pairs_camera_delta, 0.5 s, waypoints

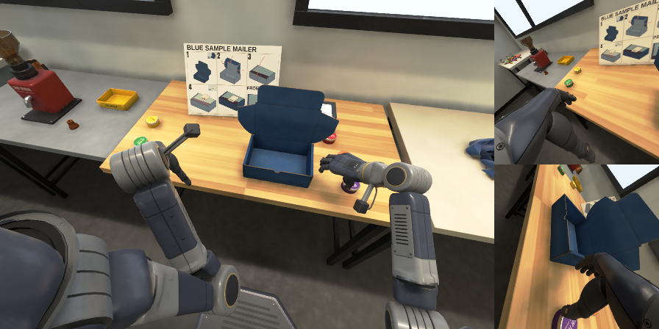R 290 44 675, 15 35 93, -71 -61 34, 77, tips 15 1 125, 21 93 126, 4 93 125, -12 94 122, -27 95 107. L -194 8 555, 17 41 89, 66 63 -42, 96, tips 15 12 123, 21 -106 124, 4 -106 125, -13 -107 122, -28 -104 102. Base. Camera 1429, 0 -62 -79

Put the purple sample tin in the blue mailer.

R: position x=+42 y=+8 z=-4 rotation rx=-1.6 ry=-13.0 rz=-23.5 grip=-1 thumb thumb_x=+0 thumb_y=+0 thumb_z=+0 index index_x=+0 index_y=-1 index_z=+0 middle middle_x=+0 middle_y=+0 middle_z=+0 ring ring_x=+0 ring_y=-1 ring_z=+0 little little_x=+0 little_y=+0 little_z=+0 | L: position x=+0 y=+0 z=+0 | base forward=+0 left=+0 turn_left=+0.0
